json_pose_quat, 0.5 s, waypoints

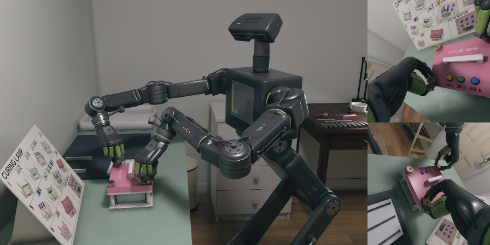R 581 -110 108, 0 0 -100, -31 95 0, 17, tips 15 30 124, 24 62 125, 6 63 124, -10 40 63, -21 39 57. L 511 83 108, 0 0 -100, -95 -31 0, 18, tips 15 -30 124, 23 -63 125, 6 -63 125, -10 -40 65, -21 -39 59. Base. Camera 782 1142 661, -34 -89 -31, -93 36 -2
{"right": {"position": [0.581, -0.110, 0.108], "rotation": [0.000, -0.159, 0.987, 0.001], "gripper": 0.017, "thumb": [0.015, 0.030, 0.124], "index": [0.024, 0.062, 0.125], "middle": [0.006, 0.063, 0.124], "ring": [-0.010, 0.040, 0.063], "little": [-0.021, 0.039, 0.057]}, "left": {"position": [0.511, 0.083, 0.108], "rotation": [0.003, -0.810, 0.586, -0.001], "gripper": 0.018, "thumb": [0.015, -0.030, 0.124], "index": [0.023, -0.063, 0.125], "middle": [0.006, -0.063, 0.125], "ring": [-0.010, -0.040, 0.065], "little": [-0.021, -0.039, 0.059]}, "base": [0.000, 0.000, 0.000]}

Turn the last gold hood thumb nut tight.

{"right": {"position": [0.581, -0.109, 0.109], "rotation": [-0.001, 0.029, 1.000, 0.000], "gripper": 0.002, "thumb": [0.017, 0.047, 0.119], "index": [0.023, 0.054, 0.122], "middle": [0.006, 0.057, 0.122], "ring": [-0.010, 0.040, 0.059], "little": [-0.021, 0.039, 0.053]}, "left": {"position": [0.512, 0.084, 0.108], "rotation": [0.002, -0.686, 0.727, 0.001], "gripper": 0.002, "thumb": [0.017, -0.046, 0.120], "index": [0.022, -0.056, 0.123], "middle": [0.006, -0.055, 0.122], "ring": [-0.010, -0.040, 0.059], "little": [-0.020, -0.039, 0.054]}, "base": [-0.001, 0.000, 0.000]}
